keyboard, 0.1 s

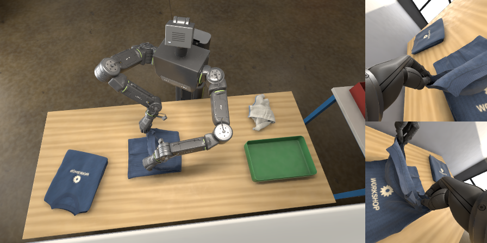R -194 1155 505, 2 100 1, -71 2 -70, 0, tips 12 38 103, 14 52 104, 3 50 104, -11 47 102, -23 48 92. L -168 1155 301, 0 100 0, 95 -1 30, 0, tips 13 -39 102, 19 -44 106, 3 -43 105, -11 -38 103, -23 -40 92. Base. Camera 1320, 1 90 44, 100 -1 0

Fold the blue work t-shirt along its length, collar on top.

R> a5 f8 e1 L> a6 f8 s1
